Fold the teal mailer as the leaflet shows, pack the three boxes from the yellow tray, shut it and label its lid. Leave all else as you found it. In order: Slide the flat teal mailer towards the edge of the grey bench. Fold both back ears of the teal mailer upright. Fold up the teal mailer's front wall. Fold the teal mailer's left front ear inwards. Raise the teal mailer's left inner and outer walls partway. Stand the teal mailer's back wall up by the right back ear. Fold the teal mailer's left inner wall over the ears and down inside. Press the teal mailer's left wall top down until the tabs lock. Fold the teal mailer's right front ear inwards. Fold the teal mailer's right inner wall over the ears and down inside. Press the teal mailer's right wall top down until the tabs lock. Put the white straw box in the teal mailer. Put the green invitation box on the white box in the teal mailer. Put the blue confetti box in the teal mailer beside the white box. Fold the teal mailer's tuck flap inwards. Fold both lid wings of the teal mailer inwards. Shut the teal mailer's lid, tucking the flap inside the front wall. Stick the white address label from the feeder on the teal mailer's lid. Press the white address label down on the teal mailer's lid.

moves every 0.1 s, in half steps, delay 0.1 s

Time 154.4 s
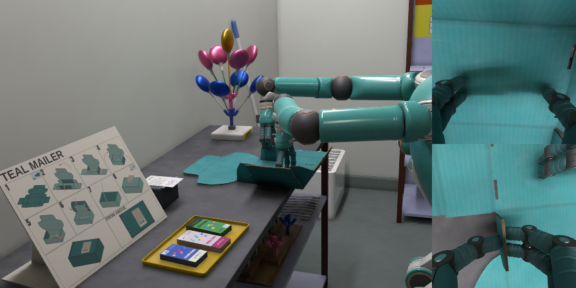C516 R540635691497597477458478412000t500490629i512506630m488506631e613588721 L546643648500600501459501409104t500561645i512441647m488440647e552585573

R516498490517500533500t500518486i500486490m500485489
R516500490514500534500e546500546
R516502490513500533500t500518486i500485491m500484490e546498542
R518504489513500533500t500518487
R519508487513500533500 Lm500500501
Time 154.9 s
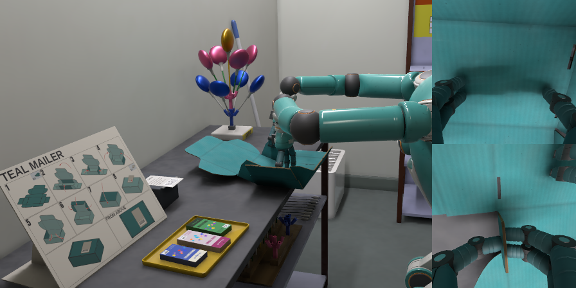C516 R543633690466594493464480409000t500491629i512506629m488506630e626588733 L546643648501600501459501409104t500561645i512440647m488440646e552585573

R519510487513500531500 Lt500500501
R523516486512500527500 Li500491499
R529520482511500518500
R531526481508502502500
R530532484500504481500 Li500491498
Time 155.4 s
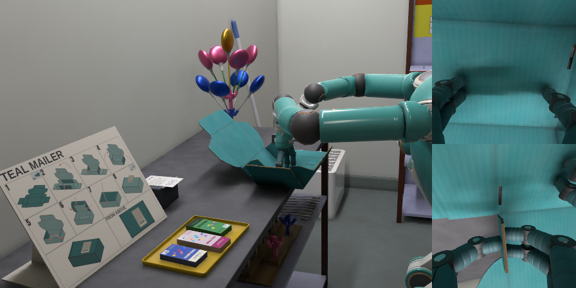C516 R549634687447585505467485407000t500490629i512505630m488505629e632589737 L546643648500600501459501409104t500561646i512440647m488440647e552585573

R528536486494506465500
R524538489494506458500
R522538490494504460500 Li500503500m500499500
R516536495494504465500 Lt500498500i500507501
R511530497496504472500
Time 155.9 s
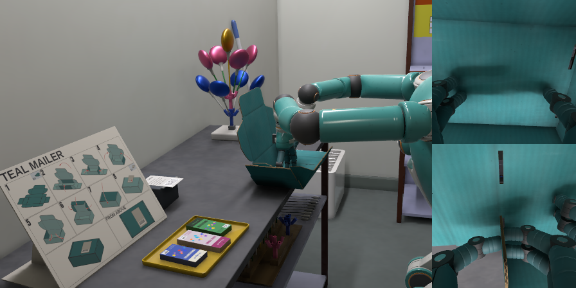C516 R556640684475597503460493408000t500491629i512505631m488506629e625589732 L546643648499600501459500409107t500563645i512436645m488441646e552585574

Lm500499501
Ri500485488m500485492 Lt500497501i500505502
Li500506502m500499502
Lt500496501m500498502
L499512497495494496500i500507502
L497484495498482487500i500507502
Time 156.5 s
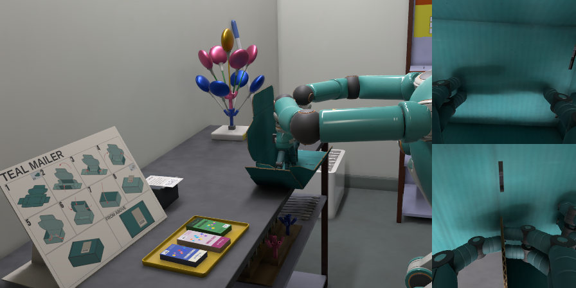C516 R556641683480598503459494409000t500491629i512505631m488506629e624590731 L546643648500600501460501408105t500562645i512439647m488440647e552585574

L497454497502472482500t500496501i500506501
L495428496506468481500t500497501i500502500m500502501
L496424492507468479500t500493501i500504500m500507501
L493426483507468479500t500501499i500498499m500499499e497470470
L491434474509468480500t500502499m500498499
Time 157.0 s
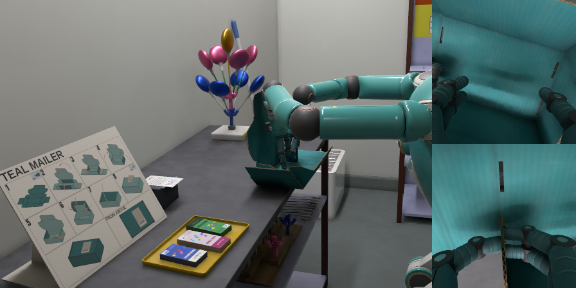C516 R556641683480598503459494409000t500491628i512505631m488506629e624590731 L546626646518598509488511401094t500555647i512445648m488442648e551580569

L491450463509468478500t500505499i500495499m500496499
Ri500484487m500486493 L490466457507470477500t500505500i500495500
L490478453507470479500t500504500i500496500
L490484446509470480500
L488486438509470478500
